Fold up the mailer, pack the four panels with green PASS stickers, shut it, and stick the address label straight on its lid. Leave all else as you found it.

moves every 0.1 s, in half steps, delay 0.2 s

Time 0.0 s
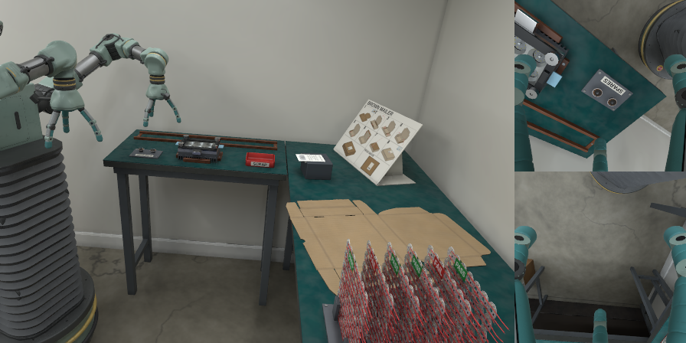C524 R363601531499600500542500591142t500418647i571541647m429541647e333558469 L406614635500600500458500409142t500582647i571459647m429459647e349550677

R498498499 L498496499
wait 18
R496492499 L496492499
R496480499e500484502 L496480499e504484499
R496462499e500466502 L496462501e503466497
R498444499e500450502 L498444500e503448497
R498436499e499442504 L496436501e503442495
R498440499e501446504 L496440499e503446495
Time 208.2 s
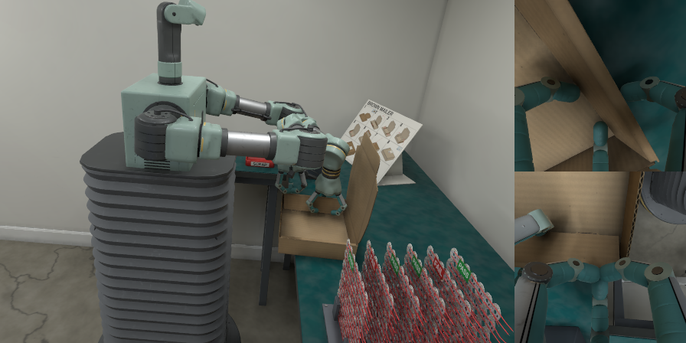C524 R540646547511599505418506557000t500491633i507503634m494503633e535578474 L570659541501599514509485598044t500531633i525485632m474484632e535592594

Lt500496497i497502499m503503499
Lt500498498i501501501m499501501
Ri497497497 L497496497t500499499i502500502m498500502
L495496497500500500500i503499502m497499502
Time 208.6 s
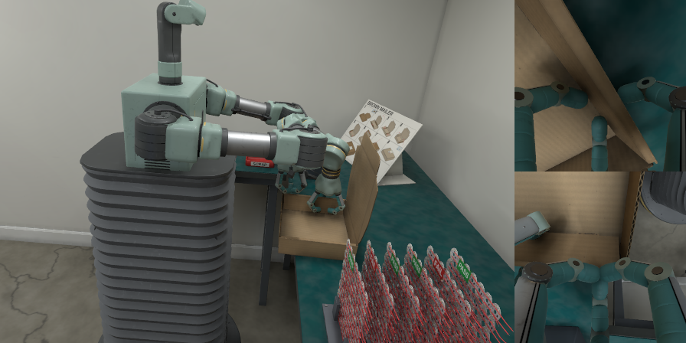C524 R540646547511599505418506557000t500491633i507503634m494503633e535578474 L570659541501599514509486599033t500529632i519488629m481488629e535592594

Lt500499499i504499502m496499502
Rm503498497 Lt500499500i504499502
Lm497499502
Lt500500499i502499501
Ri497498497
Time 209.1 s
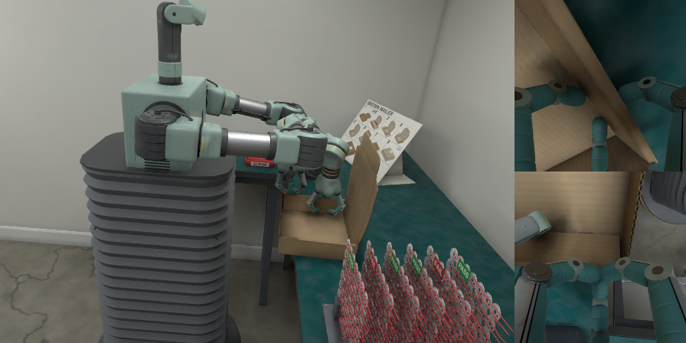C524 R540646547511599505418506557000t500491632i507503634m494503633e535578474 L569659541501599514509486599038t500530633i522487631m478487631e535592594

L500500498504500499500t500494497i495503497m505504497
L502502500510500500500t500487494i485509491m514509491
L502504501514500499500t500480489i477514483m523514483
L503502503512500499500t500481488i480512484m520513484
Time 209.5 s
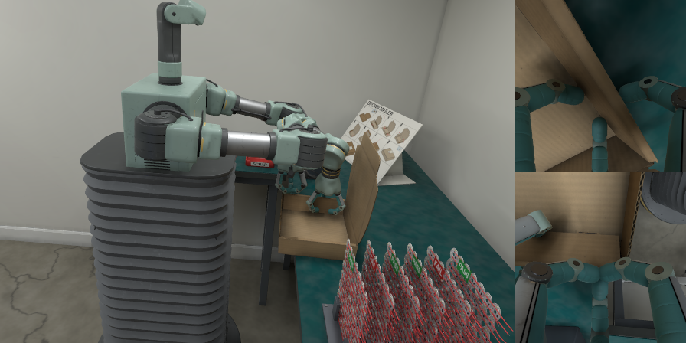C524 R540646547511599505418506557000t500491632i507503633m494503633e535578474 L569659541501599515509485598036t500529632i521487630m479487631e535591593

L503504505510500498500t500479488i485511490m515511490
L503502505t500479489i489510495m511510495
L503504505t500479488i488510494
Rm502498498 L503506505i488511493m511510494
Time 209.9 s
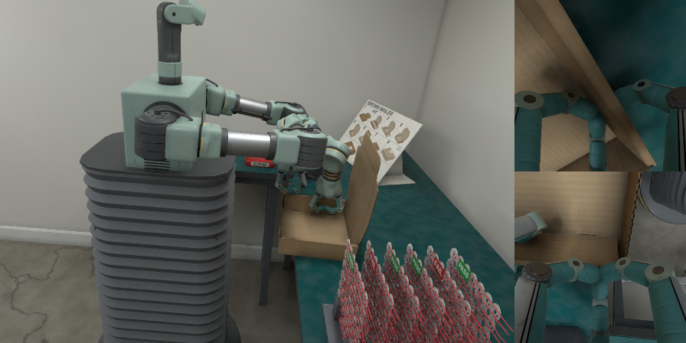C524 R540646546511599505418506557000t500491632i507503633m494503633e535578474 L570660542502598522509478597014t500524631i508492622m493492622e536590590

L503510505t500478484i488511491m511510492
L501510506
hold
L499510506499500502500
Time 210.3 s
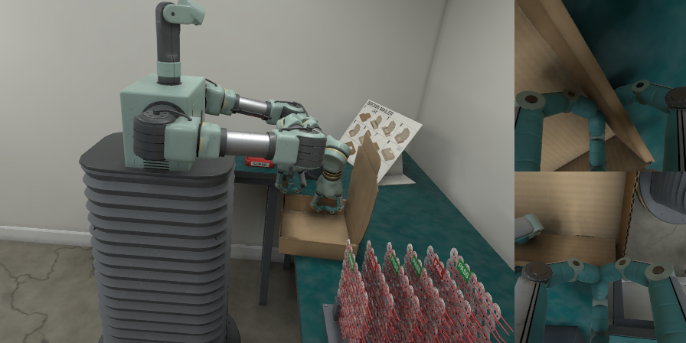C524 R539646546511599505418506557000t500491632i507503633m494503633e535578474 L571659542502598522509478597014t500524633i508492624m493492624e536590590

hold
L497510505496500501500
L497512505
hold
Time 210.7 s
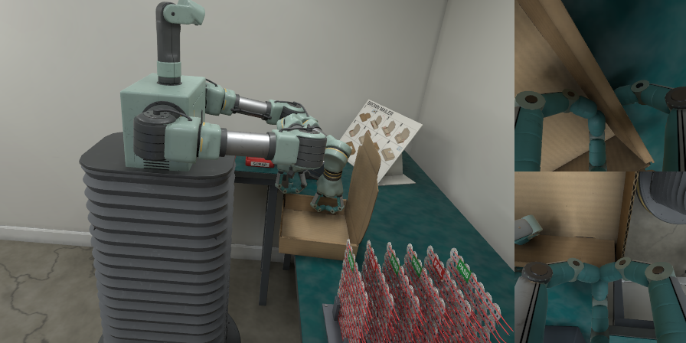C524 R540646546511599505418506557000t500491632i507503633m494503633e535578474 L571659542502598521509479597014t500523633i508492624m493492623e536590591

L497512503498500500500
L497512503
hold
hold
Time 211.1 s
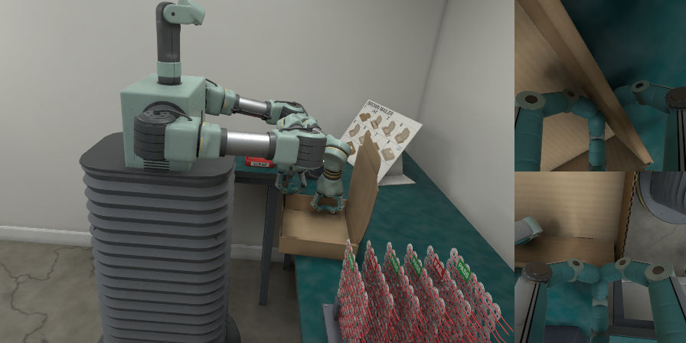C524 R539646546511599505418506557000t500491632i507503633m494503633e535578474 L571659542502598519509480598014t500523633i508492624m493492624e536590592

R499490469498504500500
R499484436497508503500
R507482398497514505500
R515488379497518505500
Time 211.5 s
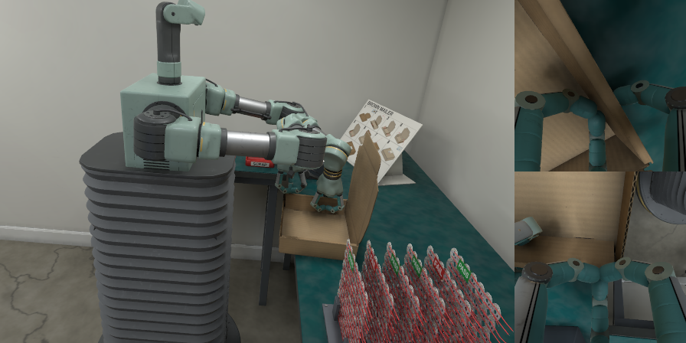C524 R539645544511599504418507558000t500491632i507503633m494503633e535577471 L571659543502598519509481598014t500523633i508492624m493492624e536590592

R527498370497520507500
R536508372496520509500
R545520378496520509500
R551528387496522509500
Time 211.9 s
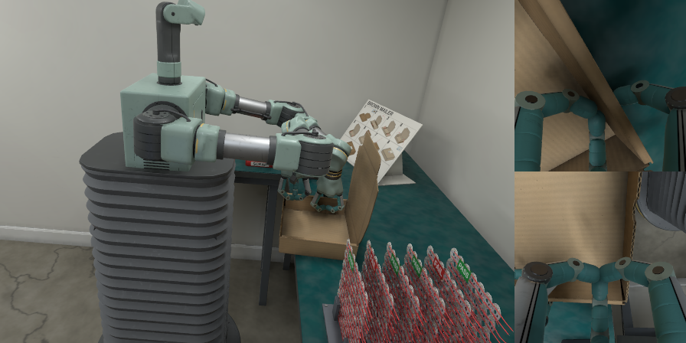C524 R542644524508600502425505566000t500491632i507503633m494503633e535577451 L571659543502598519509481598014t500523633i508492624m493492624e536590592

R554540409498520509500
R551548437500518508500
R540558462501514504500
R530558479500510502500 L497512503500502502500
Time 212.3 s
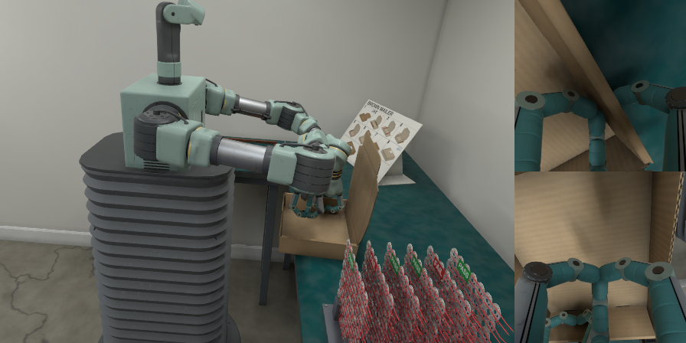C524 R551649505502600500433502575000t500491632i507503633m494503633e532580438 L571659543502598519509481598014t500523633i508492624m493492624e536590592

R516554490
R507542496
R500532500
R498526500
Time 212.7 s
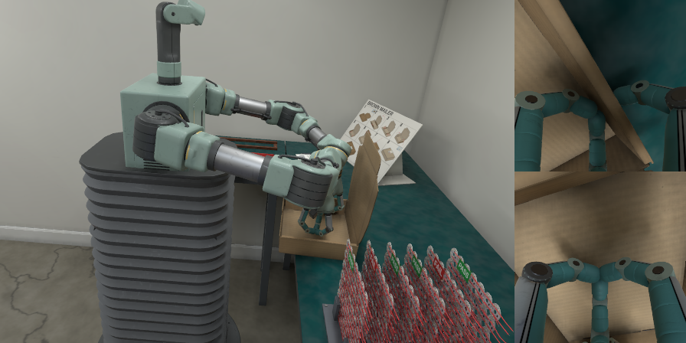C524 R556660501500600500438500578000t500491632i507503633m494503633e531587437 L571659543502598519510481598014t500523633i508492624m493492623e536590592

R498524500
R500524500t500501499m502499498
R500526500t500501500 L497512503
R500526500t500508495i487493491m512494491 L497510505
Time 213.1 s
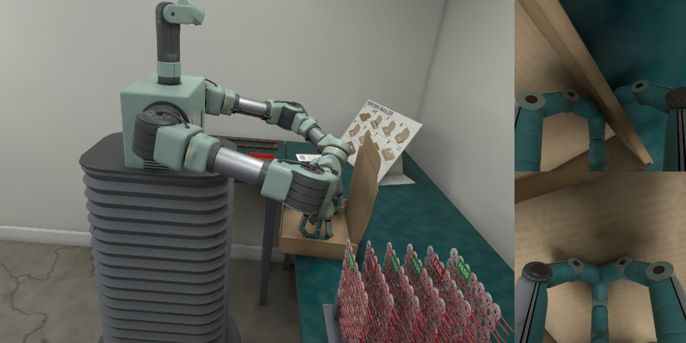C524 R556663501500600500438500578000t500492631i507502632m494503631e531588437 L571659543502598519510481598014t500523633i508492624m493492624e536590592

R500526498t500516490i478488481m521489481 L496508507
Rt500519486i474486474m525486474 L496506511
Ri474486475m524486475 L497504515498502500500
Ri473486475m524485475 L498502517
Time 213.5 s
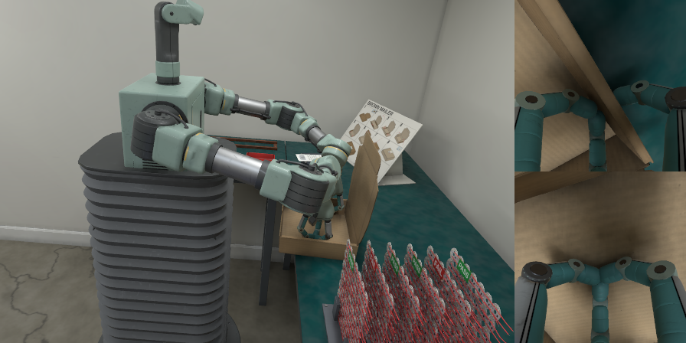C524 R556663501500600500438500578000t500493629i507502630m496503630e531589437 L571659543502598519510481598014t500523633i507492625m493492624e536590592

L499502521
L499500521499500502500
Rt500518486 L499500521t500476483i484515487m516515488
Ri472485474m525484474
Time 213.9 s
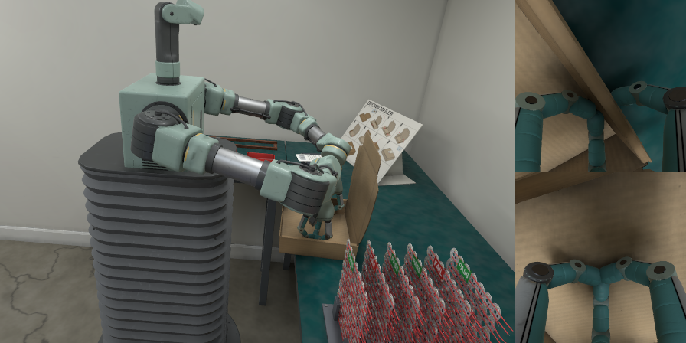C524 R556663501500600501438500578000t500494630i507503630m496504630e531589437 L571659543503598518511482598014t500521633i507490625m493490625e535590594

L500502518t500477483i483516486m517516487
hold
L500504516
hold
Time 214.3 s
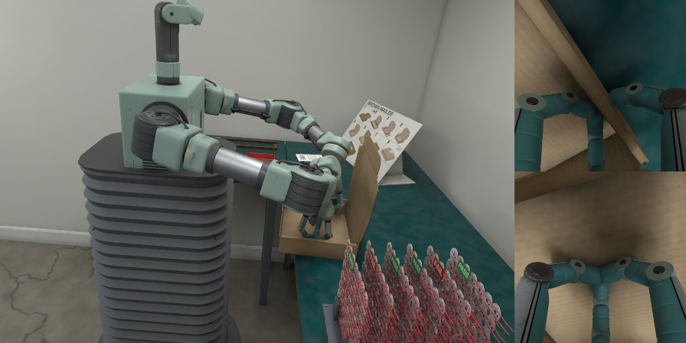C524 R556663501500600501438500578000t500494630i507502631m496503631e531589437 L571658544502599517512483598012t500518634i507489627m493490626e535590595

hold
hold
hold
hold
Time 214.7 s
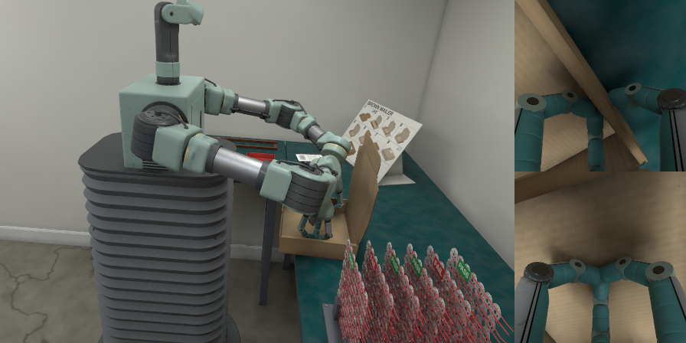C524 R556663501500600501438500578000t500494630i507502631m496503631e531589437 L571658544502599517512483598012t500517634i507489627m493490627e535590595

hold
hold
hold
hold
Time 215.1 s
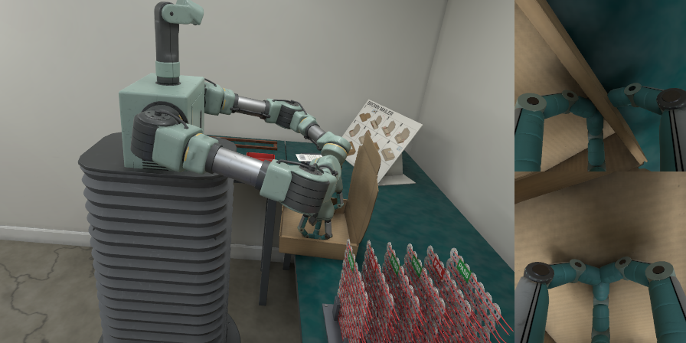C524 R556663501500600501438500578000t500494630i507502631m496503631e531589437 L571658544502599517512483598011t500517634i507490627m493490627e535590595

hold
hold
hold
hold
